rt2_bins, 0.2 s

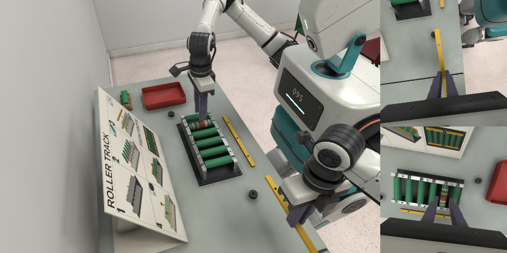R 401 -145 912, -1 0 -100, 6 -100 0, 34. L 294 293 922, -1 0 -100, -100 -4 0, 12. Base. Camera 588 497 1495, -16 -70 -70, -97 25 -3

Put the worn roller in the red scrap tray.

0 129 127 121 128 128 126 187 128 128 128 128 128 128 255 128 128 128
